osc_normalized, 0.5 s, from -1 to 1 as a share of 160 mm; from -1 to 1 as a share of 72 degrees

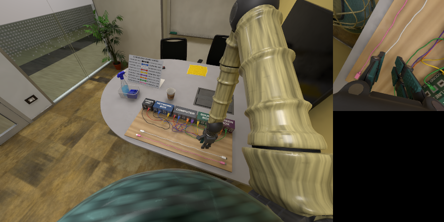R 472 -329 103, 0 0 -100, 99 -15 0, 29. Camera 128 -12 891, 65 -10 -75, -15 -99 0

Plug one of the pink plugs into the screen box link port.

[-0.564, -0.488, -0.106, 0.000, 0.000, -0.231, 0.40]
